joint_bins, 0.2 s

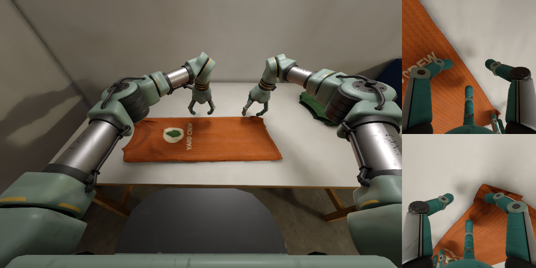R joints 94 29 -101 54 -105 88 -7, 676 -260 846, 14 12 -98, -99 -7 -15, 68, tips 0 -41 147, 36 21 147, -37 21 147. L joints 88 2 -84 54 -139 103 22, 665 -3 867, 25 1 -97, 97 2 25, 70, tips 0 43 147, 37 -21 147, -37 -21 147. Torso joints 267. Base. Head 0 48. Camera 106 -1 1300, 67 0 -75, 0 -100 0

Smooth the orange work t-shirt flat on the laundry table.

125 127 128 126 128 125 128 122 128 128 128 128 128 128 128 128 128 128 128 128 128 128 128 128 126 128 128 128 128 128 128 128 128 128 128 128 128 128 128 128
